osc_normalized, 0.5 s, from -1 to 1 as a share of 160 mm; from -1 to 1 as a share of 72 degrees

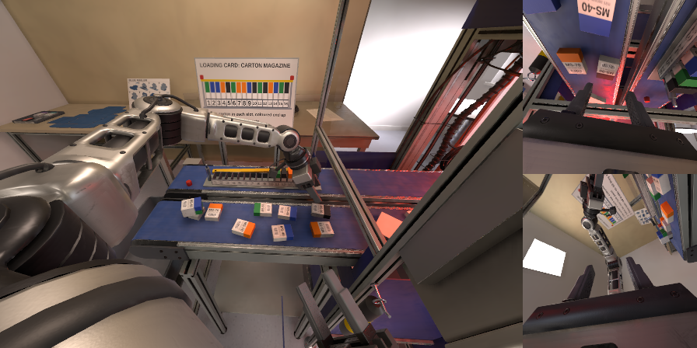R 252 43 1054, 47 84 26, -24 40 -88, 57. L 539 145 991, 26 -47 -84, 91 41 5, 60. Base. Head 36 38. Camera 110 50 1372, 64 46 -61, 59 -81 0

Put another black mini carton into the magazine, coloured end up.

[0.000, 0.000, 0.000, 0.000, 0.000, 0.000, -0.04, -0.019, -0.064, -0.154, 0.014, 0.039, -0.031, -0.04, 0.000, 0.000, 0.000, 0.000, 0.000]
